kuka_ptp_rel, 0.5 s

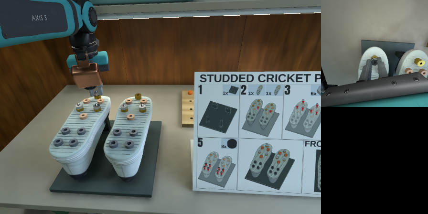R joints 20 -9 109 0 80 161, 534 -172 161, 0 0 -100, -1 -100 0, 17. Base. Camera -83 -265 478, 82 -15 -55, -21 -98 -5

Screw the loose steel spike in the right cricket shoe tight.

PTP_REL {A1 0.00, A2 0.05, A3 -0.17, A4 0.08, A5 0.08, A6 -32.87}
GRIP(32.3)
